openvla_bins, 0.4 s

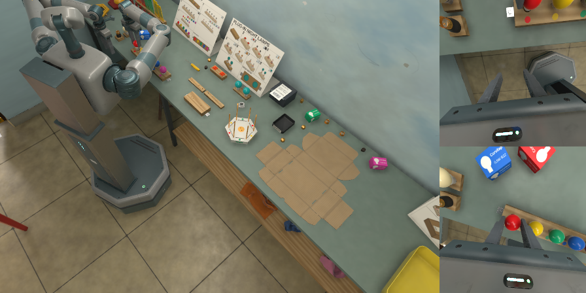R -557 -690 1927, -1 52 85, 81 50 -30, 43. L -719 -635 1881, -1 52 85, 70 61 -36, 59. Base. Camera 1364, 1 -52 -85

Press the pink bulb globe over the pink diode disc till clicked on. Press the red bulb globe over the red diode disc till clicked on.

128 131 133 128 128 128 67 128 128 128 128 128 128 118 128 128 128
